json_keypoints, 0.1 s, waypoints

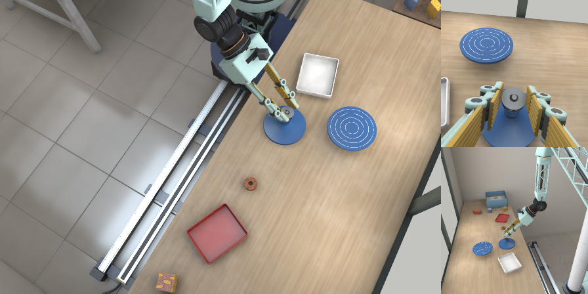R 582 412 116, 9 72 -69, 99 -12 0, 41. Camera 1079 569 1139, -27 -24 -93, -51 86 -8
{"arm": {"points": [572.2, 326.2, 198.8, 552.3, 415.8, 115.7, 612.5, 408.7, 115.9]}}

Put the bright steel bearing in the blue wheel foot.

{"arm": {"points": [572.8, 326.3, 169.5, 557.4, 415.1, 86.4, 607.4, 409.4, 86.4]}}
